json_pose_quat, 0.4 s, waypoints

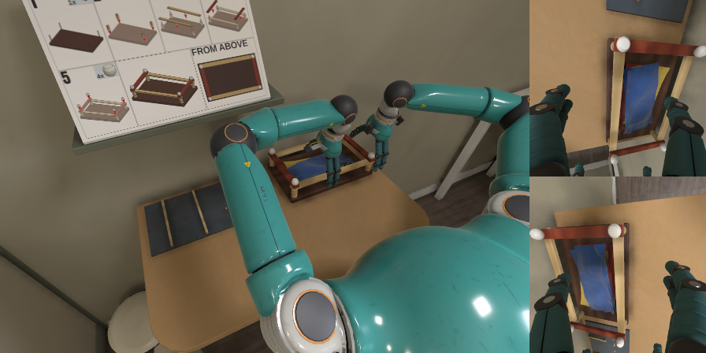R 518 -238 149, 24 0 -97, -97 -5 -24, 126, tips 0 -75 146, 12 74 146, -12 74 146. L 507 -57 152, 25 0 -97, 97 5 25, 126, tips 0 75 145, 12 -74 147, -12 -73 147. Base. Camera -29 322 719, 68 -24 -69, -36 -93 -3
{"right": {"position": [0.518, -0.238, 0.149], "rotation": [0.084, -0.721, 0.682, -0.088], "gripper": 0.126, "thumb": [0.000, -0.075, 0.146], "index": [0.012, 0.074, 0.146], "middle": [-0.012, 0.074, 0.146]}, "left": {"position": [0.507, -0.057, 0.152], "rotation": [0.090, 0.682, 0.720, 0.086], "gripper": 0.126, "thumb": [0.000, 0.075, 0.145], "index": [0.012, -0.074, 0.147], "middle": [-0.012, -0.073, 0.147]}, "base": [0.000, 0.000, 0.000]}

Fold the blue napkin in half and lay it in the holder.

{"right": {"position": [0.462, -0.250, 0.168], "rotation": [0.075, -0.722, 0.684, -0.076], "thumb": [0.000, -0.076, 0.145], "index": [0.012, 0.073, 0.146], "middle": [-0.012, 0.074, 0.147]}, "left": {"position": [0.450, -0.051, 0.172], "rotation": [0.076, 0.684, 0.722, 0.071]}}
